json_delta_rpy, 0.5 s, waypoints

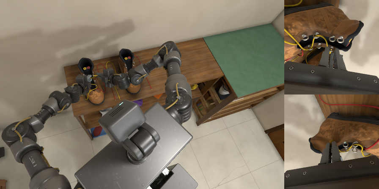R 586 -214 144, 83 23 -50, -55 36 -75, 4. L 597 -153 162, 41 -73 -55, 48 -34 81, 14. Base. Camera 22 92 1196, 24 -36 -90, -69 -72 10

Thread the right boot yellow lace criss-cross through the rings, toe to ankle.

{"right": {"position": {"x": 6.1, "y": 11.8, "z": 1.4}, "rotation": {"roll": -0.6, "pitch": -2.4, "yaw": 0.0}, "grip": 0.00}, "left": {"position": {"x": 11.7, "y": -10.1, "z": -11.8}}, "base": {"forward": -0.2, "left": 0.0, "turn_left": 0.0}}
